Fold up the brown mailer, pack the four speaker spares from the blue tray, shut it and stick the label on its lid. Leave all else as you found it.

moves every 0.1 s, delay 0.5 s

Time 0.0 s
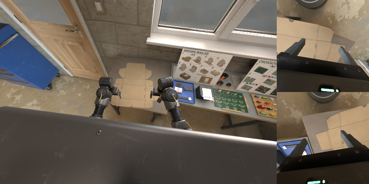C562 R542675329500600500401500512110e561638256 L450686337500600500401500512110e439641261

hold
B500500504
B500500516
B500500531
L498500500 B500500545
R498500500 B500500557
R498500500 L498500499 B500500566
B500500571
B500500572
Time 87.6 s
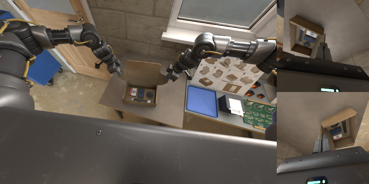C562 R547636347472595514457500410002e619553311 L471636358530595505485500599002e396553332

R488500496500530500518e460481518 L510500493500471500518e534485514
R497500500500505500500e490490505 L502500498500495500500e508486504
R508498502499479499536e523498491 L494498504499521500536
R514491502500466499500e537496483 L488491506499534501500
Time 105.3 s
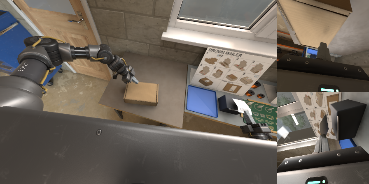C562 R670649296501500600500600500000e647593210 L500649349557582493512500599000e406569334

R440499512500497500500
R439500513500497500500
R439499513e489520504
R438499512500497500500e486524505
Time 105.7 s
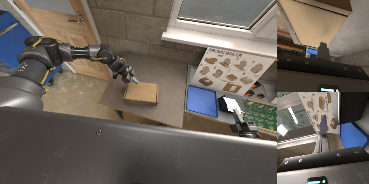C562 R649647298500500600500600500000e649589209 L500649349557582493512500599000e406569334

R438499513500497500500e483527505
R438500513500497500500
R439499513501497500500
R440499512500497500500
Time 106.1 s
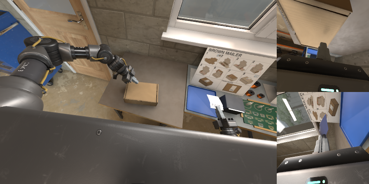C562 R623646303498500600500600500000e647593209 L500649349557582493512500599000e406569334

R440499512500497500500
R439500512500497500500
R439499513500497500500e464532513
R439499513500497500500e461530515
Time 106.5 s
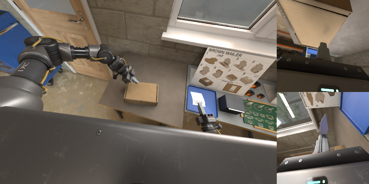C562 R596646309494500600500600500000e639605211 L500649349557582493512500599000e406569334

R441499512e458528513
R440499512500498500500
R439500512500497500500
R440501514499498500500
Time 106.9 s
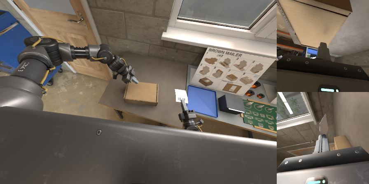C562 R570646314491500600500600500000e625619213 L500649349557582493512500599000e406568334

R441503515498499500500
R442504516497499500500
R445506515497499499500e449509518
R466513509495500499500e468504512
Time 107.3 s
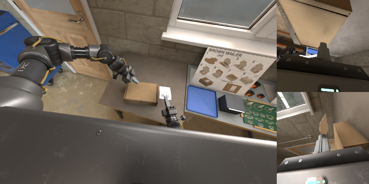C562 R543645320488499599500600501000e606632219 L500649349557582493512500599000e406569334

R489521503493500499500
R500524499492500499500
R502522499492500499500
R501514499495500500500
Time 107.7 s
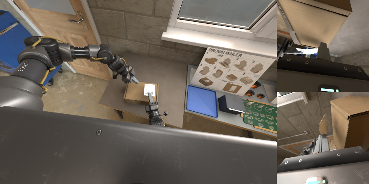C562 R518647326486502599500600498000e583640225 L500649349557582493512500599000e406568334

hold
R500501500499499500500
hold
hold
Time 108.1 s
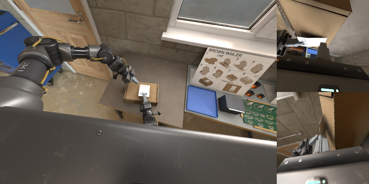C562 R512655328487512598502599488000e573641228 L500649349557582493512500599000e406569334

hold
hold
R499499500
hold
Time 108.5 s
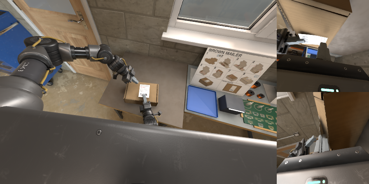C562 R512658328486515598502599485000e574641228 L500649349557582493512500599000e406569334

R500499500
hold
hold
L511506499
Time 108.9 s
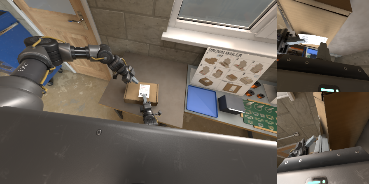C562 R512658328486515598502599485000e574641228 L500649349557582493512500599000e406569334

L521512497
L526514496
L526514498
L525514497
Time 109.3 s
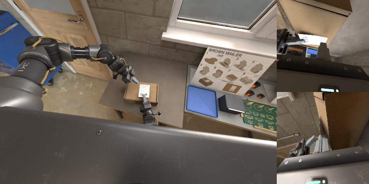C562 R512657328486515598502599485000e574641228 L500649349557582493512500599000e406569334

L523513497e524508503
L514510498
L504507500
L500505500
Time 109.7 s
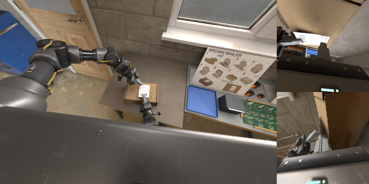C562 R512657328486515598502599485000e574641228 L509654348557582493512500599000e413572335

R499500500500500500510 L499507500
R499500500500500500509
hold
hold
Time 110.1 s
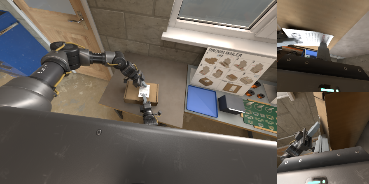C562 R512657328486515598502599485000e574641228 L517658347557582493512500599000e422576336

R501500497
R507498484
R516495470
R527492469
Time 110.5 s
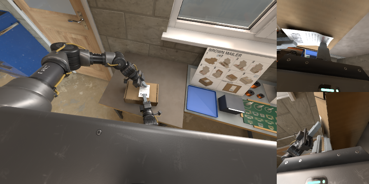C562 R512657328486515598502599485008e574641229 L517659347557582493512500599000e422577337

R535490474500500500540 L499506499
R539489481500500500540 L499500496
R541488485501500500540e542487488 L498495491
R543487487501501500526e544484491 L497495481
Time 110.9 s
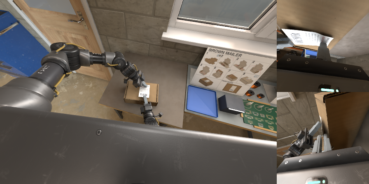C562 R514656323486516598502599485008e576641226 L517659347558581493512500599000e422577336

R543486487 L496499473
R542486487 L497504480
R540487488 L499506493
R525493493 L500506499
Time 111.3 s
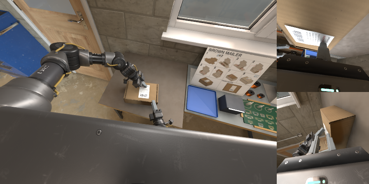C562 R529652312486516598502599484031e590637215 L516658346557582493512500599000e421577336

R508498499 L500504499
R500500501500500500500 L499499496
L498494491
L498494481
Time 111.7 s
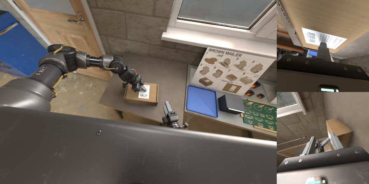C562 R548646306486516598502599485050e609629211 L515659338557582493512500599000e419578335

L497500473
L497505479
L499505493
L500506500
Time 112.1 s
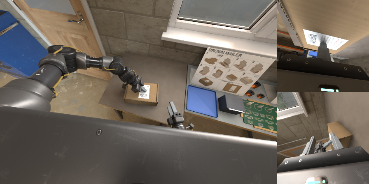C562 R552645305486516598502599485050e615625209 L515659336557582493512500599000e418579335

L500506501
L500505500
hold
hold
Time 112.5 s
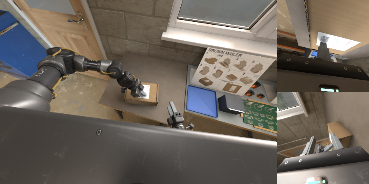C562 R552645305486515598502599485050e615626210 L514659328557582493512500599000e416581334

hold
hold
hold
R501501501
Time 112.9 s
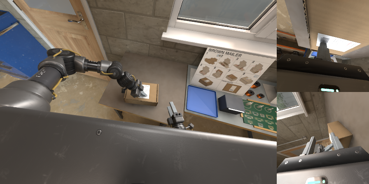C562 R552645305486515598502599485050e615626210 L514659328557582493512500599000e416581333

hold
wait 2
L489486501500500501540e490485503
L477469503500500501540e477471504
L463464506500500500540
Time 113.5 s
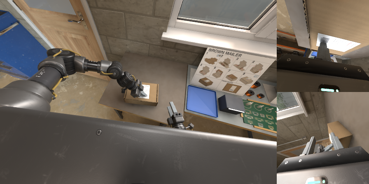C562 R552645306486515598502599485050e615626210 L514659328557582493512500599000e416581333

R499499499 L450472506500500500540
L444476507500500500527
L442477507
L445477507e451474475
L449478506e457475474
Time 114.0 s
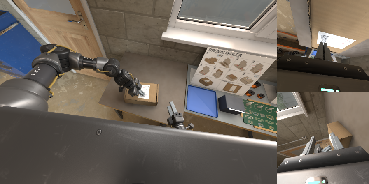C562 R552645305486516598502599485050e615625209 L509653328557582493512500599009e410575334

L468487503
L489496502
L500500501
hold
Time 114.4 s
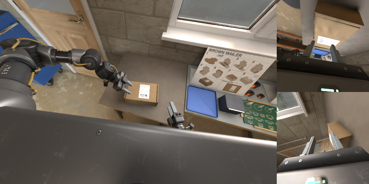C562 R552645305486515598502599485050e616625209 L486641331557582494512499599050e389565326

hold
hold
hold
hold
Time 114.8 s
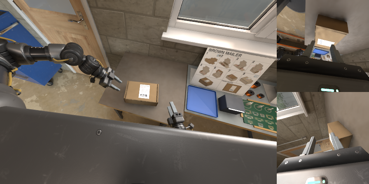C562 R552645305486515598502599485050e616625210 L472635333557582494512499599050e377558319

hold
hold
hold
hold
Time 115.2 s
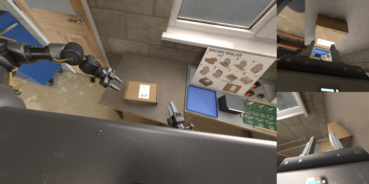C562 R552645305486515598502599485050e615625209 L472635333557582493512500599050e377558319

hold
hold
hold
hold
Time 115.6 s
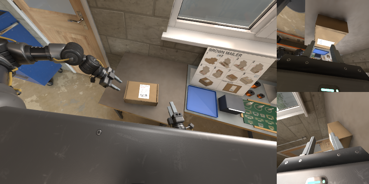C562 R552645305486516598502599485050e615625209 L472635333557582493512500599050e377558319

hold
hold
hold
hold
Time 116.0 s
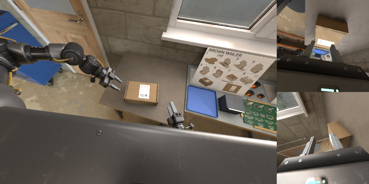C562 R552645305486515598502599485050e615625209 L472635333557582493512500599050e377558319

hold
hold
hold
hold
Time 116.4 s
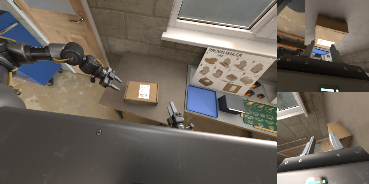C562 R552645305486515598502599485050e615625209 L472635333557582493512500599050e377558319

done
